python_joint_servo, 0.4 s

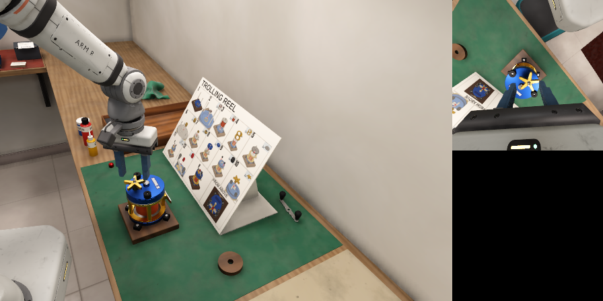R joints -45 7 129 0 44 157, 325 262 972, 0 0 -100, -93 37 0, 48. Torso joints 471. Base. Camera 365 -365 1450, 23 80 -55, 97 -23 7
arm.servo_j([-0.782, 0.125, 2.244, -0.004, 0.773, 2.735])
arm.gripper.move(0.048)
torso.move(0.471)
base.move(0.000, 0.000, 0.000)

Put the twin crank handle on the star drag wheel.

arm.servo_j([-0.600, 0.158, 2.176, -0.001, 0.806, 2.439])
arm.gripper.move(0.033)
